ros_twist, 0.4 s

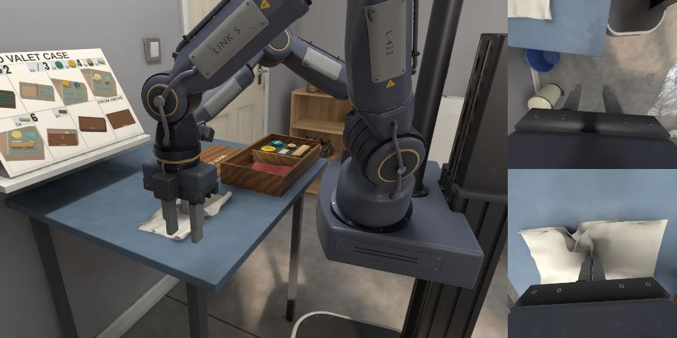R 504 120 14, 0 0 -100, -14 -99 0, 2. L 358 384 142, 0 0 -100, -99 14 0, 40. Base. Camera 106 796 451, 28 -88 -39, -95 -31 1

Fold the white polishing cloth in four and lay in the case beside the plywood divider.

right_twist: {linear: {x: 0.000, y: 0.002, z: 0.099}, angular: {x: 0.00, y: 0.00, z: 0.00}}
right_gripper: {position: 0.001}
left_twist: {linear: {x: 0.000, y: 0.000, z: 0.000}, angular: {x: 0.00, y: 0.00, z: 0.00}}
left_gripper: {position: 0.040}
cmd_vel: {linear: {x: 0.000, y: 0.000}, angular: {z: 0.000}}
